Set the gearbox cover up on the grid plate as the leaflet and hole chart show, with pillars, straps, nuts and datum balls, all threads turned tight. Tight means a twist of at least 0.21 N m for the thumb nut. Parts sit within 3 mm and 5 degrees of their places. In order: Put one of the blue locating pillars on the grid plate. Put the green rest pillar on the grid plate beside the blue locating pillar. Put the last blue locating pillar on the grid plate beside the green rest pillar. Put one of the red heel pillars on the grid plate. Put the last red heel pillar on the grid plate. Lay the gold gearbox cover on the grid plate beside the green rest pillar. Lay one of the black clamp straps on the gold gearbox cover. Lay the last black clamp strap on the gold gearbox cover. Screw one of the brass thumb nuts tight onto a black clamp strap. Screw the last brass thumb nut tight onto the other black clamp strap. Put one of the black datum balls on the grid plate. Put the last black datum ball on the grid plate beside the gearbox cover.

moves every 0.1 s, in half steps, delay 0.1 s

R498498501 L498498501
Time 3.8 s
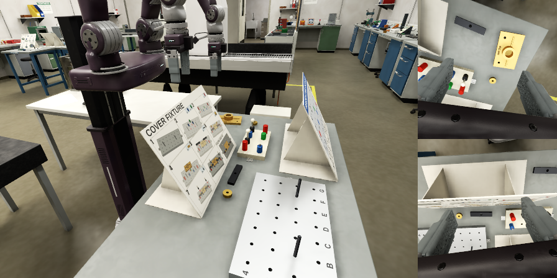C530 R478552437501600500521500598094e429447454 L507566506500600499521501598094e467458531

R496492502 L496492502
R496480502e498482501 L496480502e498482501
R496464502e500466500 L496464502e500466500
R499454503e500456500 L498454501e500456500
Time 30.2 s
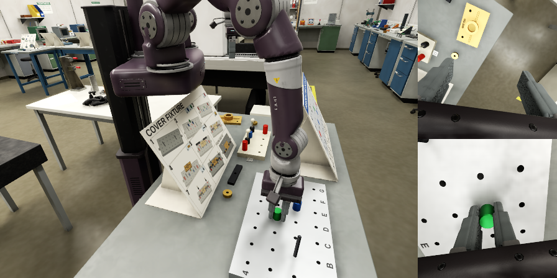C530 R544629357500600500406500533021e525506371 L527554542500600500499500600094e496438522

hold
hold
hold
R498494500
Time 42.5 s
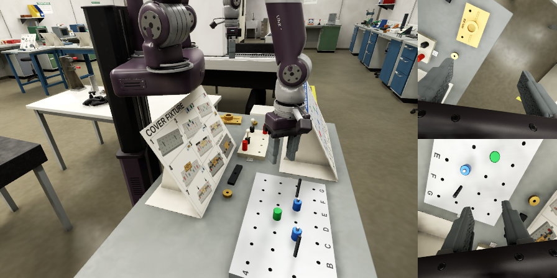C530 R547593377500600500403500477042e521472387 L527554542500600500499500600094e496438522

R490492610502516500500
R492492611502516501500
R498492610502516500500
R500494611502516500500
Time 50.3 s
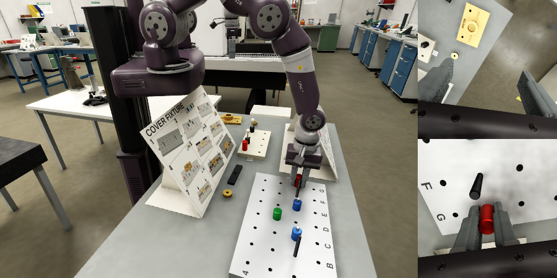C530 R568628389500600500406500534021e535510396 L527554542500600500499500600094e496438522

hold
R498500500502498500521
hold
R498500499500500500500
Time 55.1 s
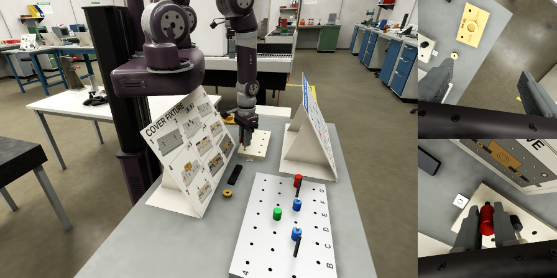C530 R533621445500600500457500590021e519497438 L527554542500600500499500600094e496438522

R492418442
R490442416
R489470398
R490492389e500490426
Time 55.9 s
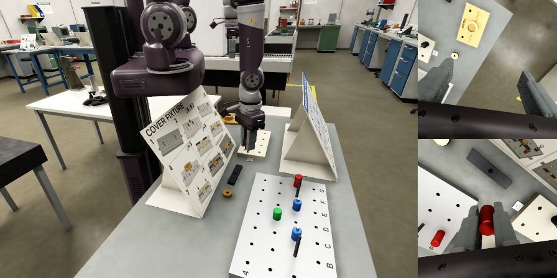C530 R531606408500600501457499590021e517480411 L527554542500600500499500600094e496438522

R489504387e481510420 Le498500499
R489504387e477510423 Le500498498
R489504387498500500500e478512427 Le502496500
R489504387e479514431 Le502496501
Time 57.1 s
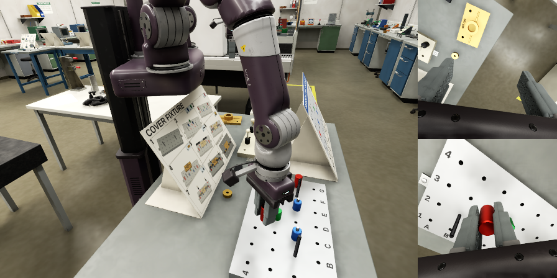C530 R532611338500600501457499590021e509492367 L527554542500600500499500600094e497438523

R548526408
R546534419
R532538445
R516538471
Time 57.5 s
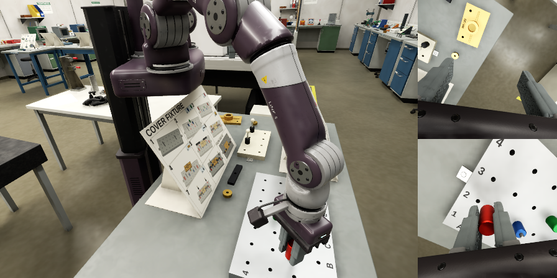C530 R542617320500600501457499590021e512507357 L527554541500600500499500600094e497438523

R504524491
R500506498
hold
hold
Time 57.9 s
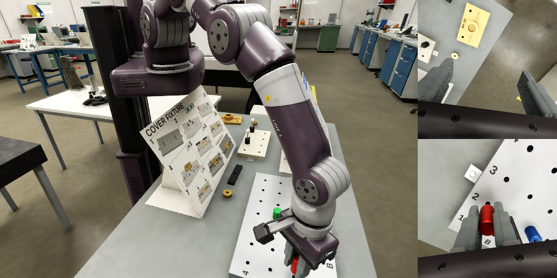C530 R543622317500600500457500590021e513514355 L527554542500600500499500600094e497438523

hold
hold
R499498502
R499496504
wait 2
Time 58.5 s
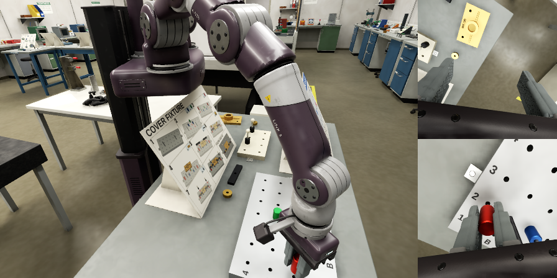C530 R543622318500600500457500590021e513514356 L527554541500600500499500600094e497438523

hold
R498500500
R498504500
R499506502
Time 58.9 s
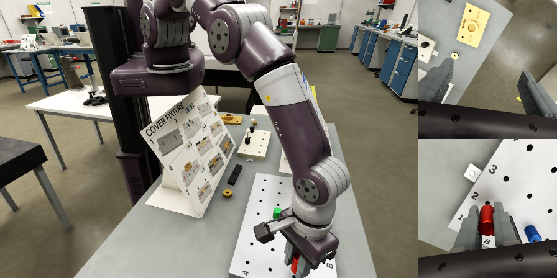C530 R543622318500600500457500590021e514514356 L527554541500600500499500600094e497438523

R500506502
R500508500
R498508500
R499508502
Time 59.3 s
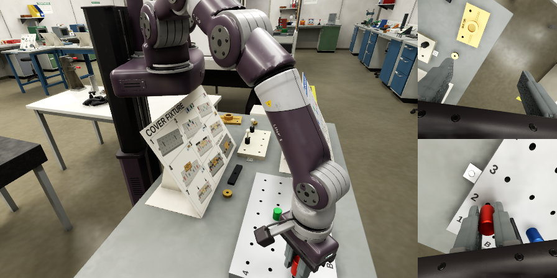C530 R543624318500600500457500590021e514516355 L527554542500600500499500600094e497438523

R499508502
R499508502
R498508500
R498508500
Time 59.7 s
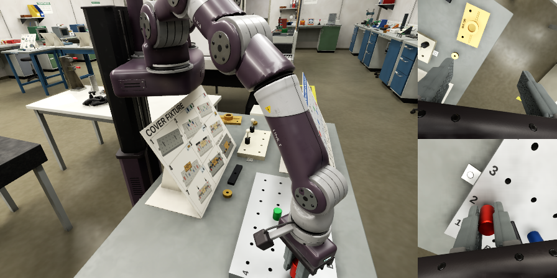C530 R543626318500600500457500590021e514518355 L527554541500600500499500600094e497438523

R498508500
R499508502
R499506502
hold
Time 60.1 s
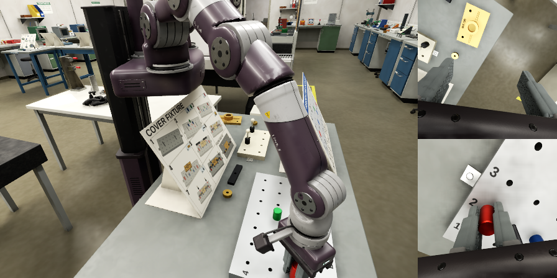C530 R543629318500600500457500590021e514520355 L527554542500600500499500600094e497438523

hold
hold
R498500500500500500521
hold
hold
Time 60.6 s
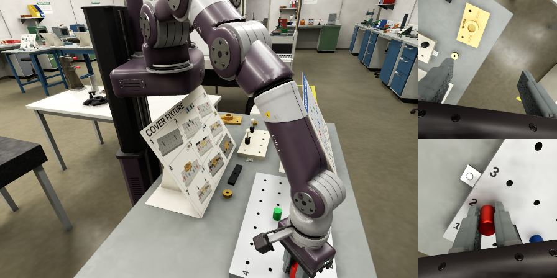C530 R543629318500600500457500590038e514521355 L527554542500600500499500600094e497438523

R499498502
R499492502
R499468502
R497440503
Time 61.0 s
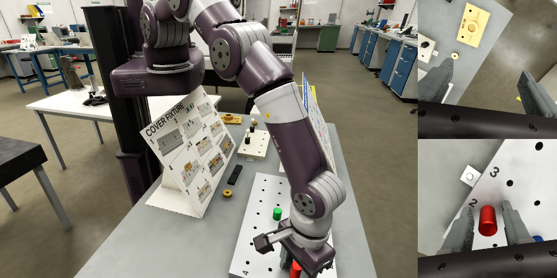C530 R543629318500600500457500590042e514520355 L527554541500600500499500600094e497438523

R498412507
R493398514
R491396529500506502500
R485406547502514501500
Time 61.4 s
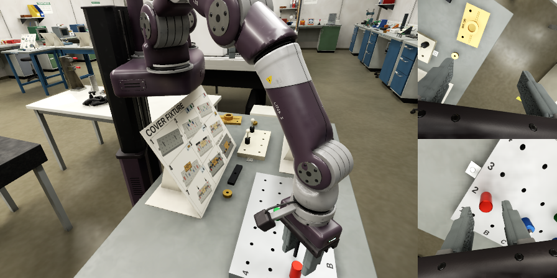C530 R543612319501600499457501590042e513504357 L527554541500600500499500600094e497438523

R478432571502518501500
R473460593502518501500
R472484604502516500500
R475500607502516500500
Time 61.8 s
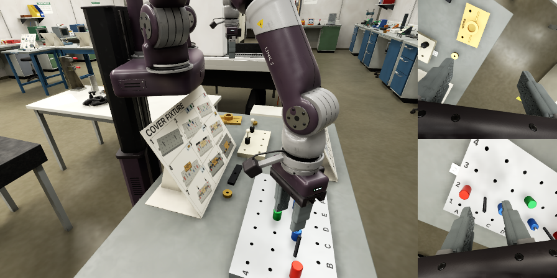C530 R539598332500600499468501595042e510486366 L527554542500600500499500600094e497438523

R481508610502518501500
R490508612502518501500e505482556
R498506612502518501500e506488560
R502504611502518500500
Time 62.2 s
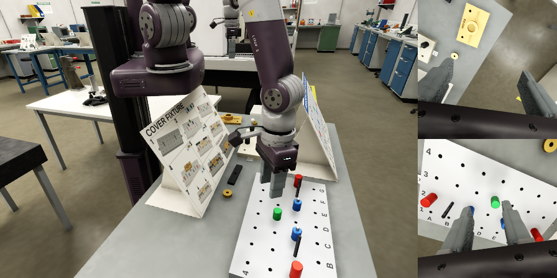C530 R535599355500600499480501598042e510480377 L527554542500600500499500600094e497438523

R506504610502518500500
R510504609502518500500
R516504609502516500500
R518502609502516500500
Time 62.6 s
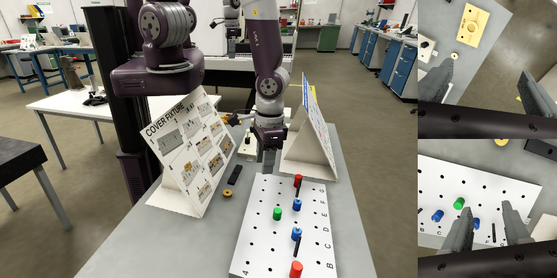C530 R537600378500600499493501600042e513478391 L527554542500600500499500600094e497438522

R520502608502518500500
R522502608502518500500
R522502606504518499500
R522502606504518499500
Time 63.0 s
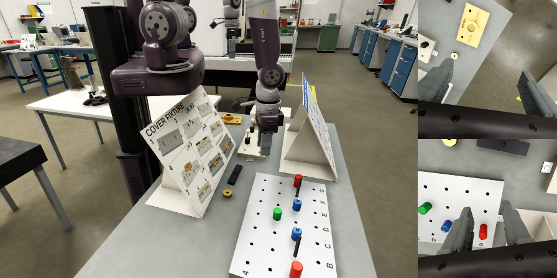C530 R541601401500600499506501600042e517478405 L527554542500600500499500600094e497438522

R522502608502518500500
R522502608502516500500
R524502607504518499500
R522502606504518499500e501518562 Le500498500
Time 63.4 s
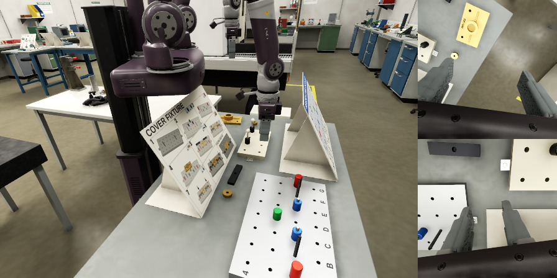C530 R546602424500600498518502598042e520480420 L527554542500600500499500600094e497438522

R522502606502518500500
R522502608502518500500
R524502607504516499500
R522502608504516499500
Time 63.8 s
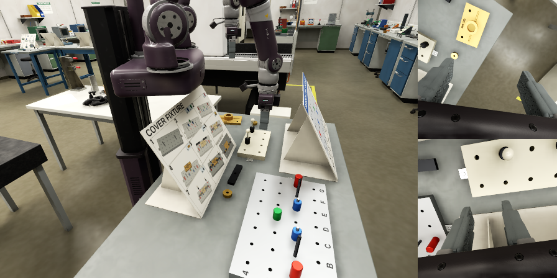C530 R551602447500600499531501595042e521484433 L527554542500600500499500600094e497438523

R522502606501518498500
R522502606501518498500
R523500603502518500500
R522500598502516500500
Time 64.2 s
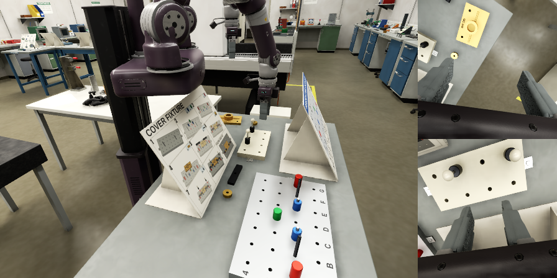C530 R556603469500600499543501590042e522490446 L527554542500600500499500600094e497438523

R516502583504514499500
R510500559504510499500
R505498530
hold
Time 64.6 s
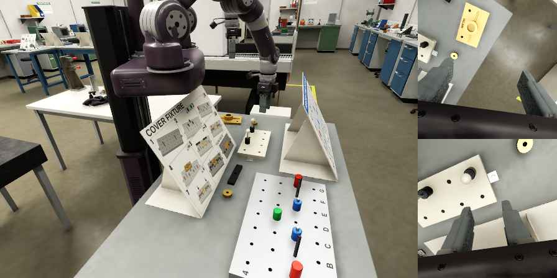C530 R560604487500600499552501585042e523496455 L527554542500600500499500600094e497438522

R500498500
hold
B500500502
B496502511
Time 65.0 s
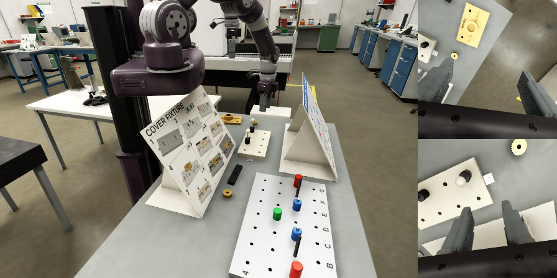C530 R560604488500600500552500585042e523497455 L527554542500600500499500600094e497438522

B490505526
B484508542
B479510556
B475511565
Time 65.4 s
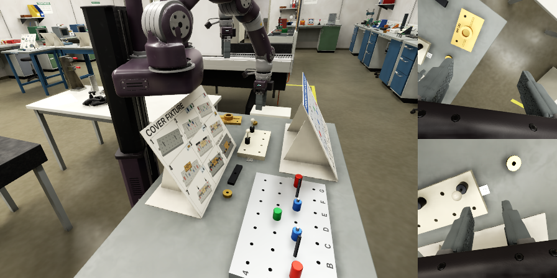C530 R555604497500600500546500589042e519497462 L518554548499600500492500600094e488438527

B474511567
B476511564
B480510556
B484508543
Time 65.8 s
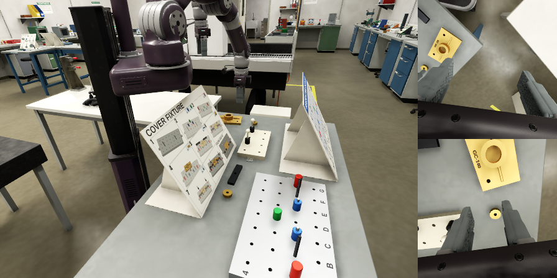C530 R533603520500600500528500596042e507497478 L487554563500600500473500596094e464438536

B490505526
hold
hold
hold
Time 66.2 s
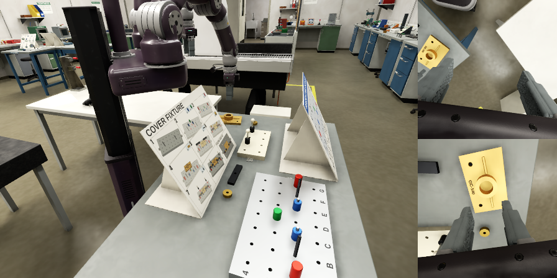C530 R523603528500600500520500598042e501497484 L474554567500600500465500594094e453438538

hold
hold
hold
hold
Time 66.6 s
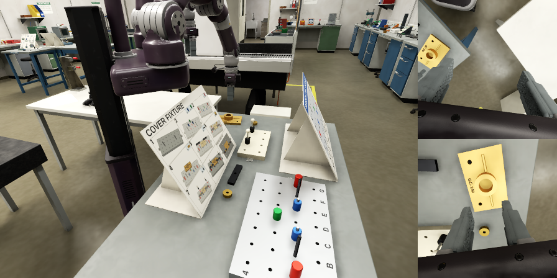C530 R525604528500600500520500598042e501497484 L475554567500600500465500594094e453438539

hold
hold
R496522498500500500524
R492548497
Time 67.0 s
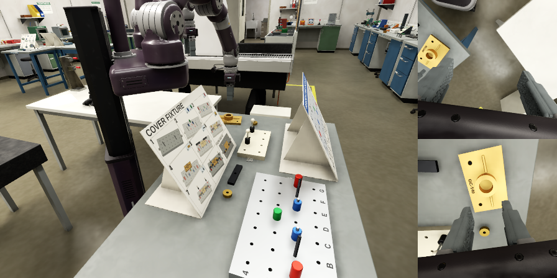C530 R524604528500600500520500598042e501497484 L475554567500600500465500594094e453438538

R490570499
R490582499
R490586497502498500500
R492578497
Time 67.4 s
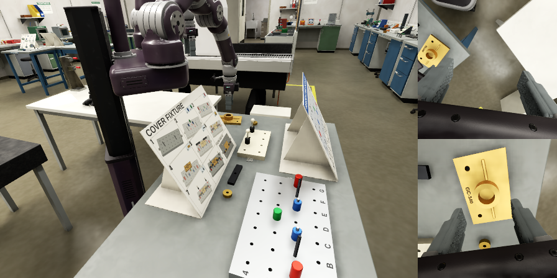C530 R523618528500600499520501598066e501508487 L475554567500600500465500594094e453438538

R496560498
R498538498
R498518498
hold
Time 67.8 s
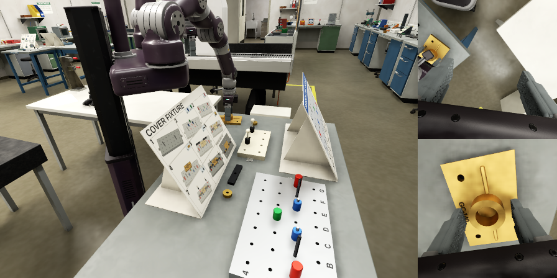C530 R522631528499600500519500598066e502521488 L475554567500600500465500594094e453438538

hold
hold
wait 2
R498498496
hold
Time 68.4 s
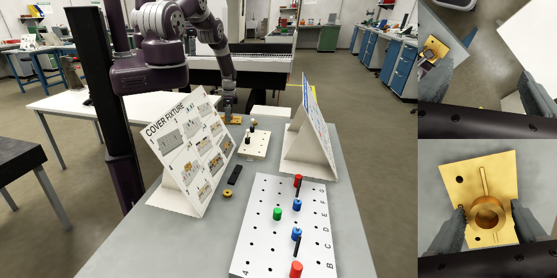C530 R522632528500600500519500598066e502521488 L475554567500600500465500594094e453438538

hold
hold
R498498498500500500460
R498498498500500500460
R498498498500500500460
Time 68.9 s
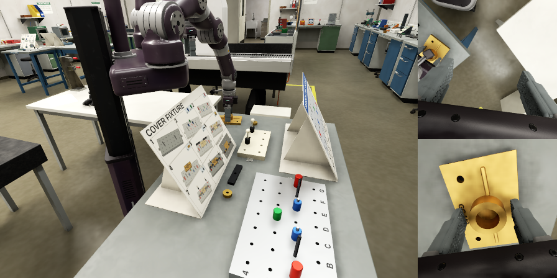C530 R522632528500600500519500598053e501521488 L475554567500600500465500594094e453438538

R498498498500500500490
R498484496500500500490
R498458496500500500490
R500426498
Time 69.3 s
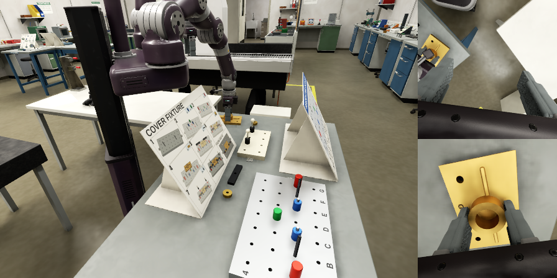C530 R522631527499600500519500598048e501520488 L475554567500600500465500594094e453438538

R501400492
R502388486500498500500
R502388480500496500500
R503392472498486500500
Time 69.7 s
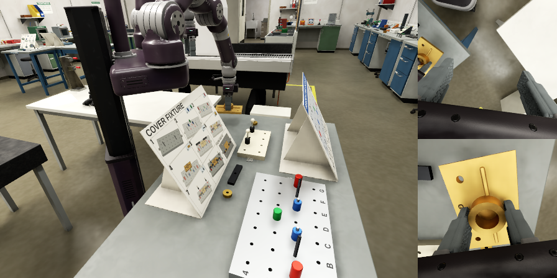C530 R522613526500600501518499598048e501503485 L475554567500600500465500594094e453438538

R506398462498474500500
R507406451498466500500
R509414437498464500500e492426445
R511428423498462502500
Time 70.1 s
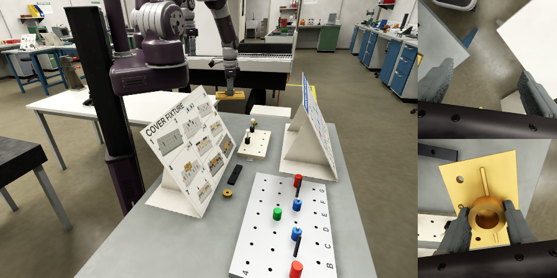C530 R523592519500600501502499600048e499483478 L475554567500600500465500594094e453438539

R512446411500462502500
R513464403500464500500
R515480399498462500500
R515492397498462502500
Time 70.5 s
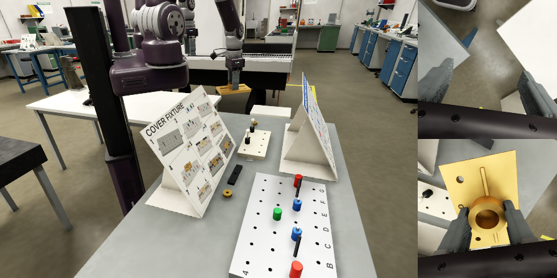C530 R526581501500600501474499597048e498471464 L475554567500600500465500594094e453438539

R513500397498464502500
R513502397498464500500
R514504395498462498500
R514504395498462500500
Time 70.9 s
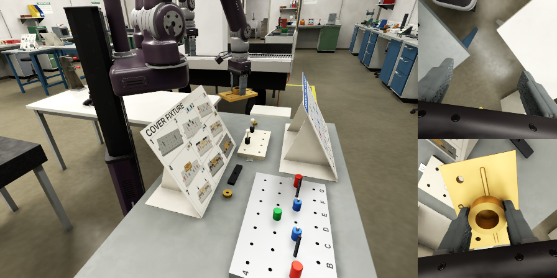C530 R530581480499600501449499586048e500467453 L475554567500600500465500594094e453438539

R514502395498462500500e508496449
R513502397500462500500e508496449
R513504397500462500500e513496451
R513504397498462500500e517494452
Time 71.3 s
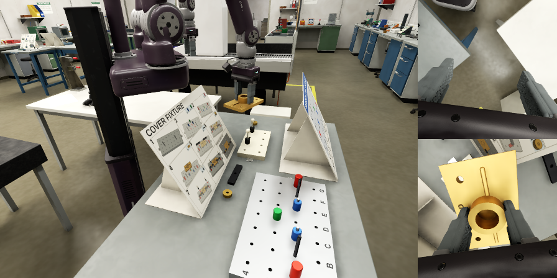C530 R533583458499600501427499568048e502466442 L475554567500600500465500594094e453438538

R513504397498464500500e516498449
R515502397498464498500e514504449
R513502397498464498500
R513502397498472500500
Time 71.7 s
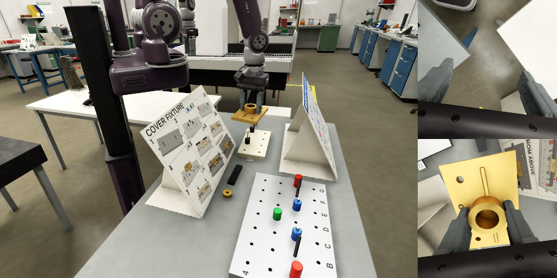C530 R537585437499600501411499545048e505466431 L475554567500600500465500594094e454437539

R516504393498486500500
R516504391
R516504391
R516502391
